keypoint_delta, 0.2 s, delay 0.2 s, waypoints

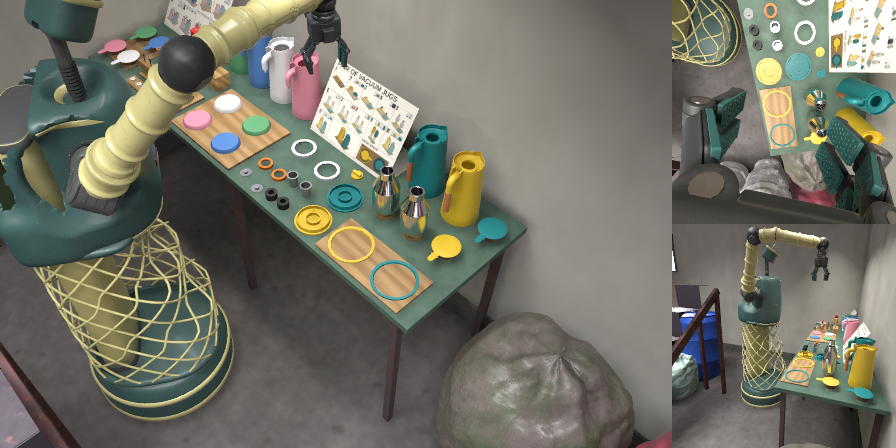R -45 1045 1526, 1 100 1, 95 -1 31, 86. Base. Camera 1665, -1 75 66, 100 1 0

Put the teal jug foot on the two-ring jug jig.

R507549507522499507477500493 B500500501
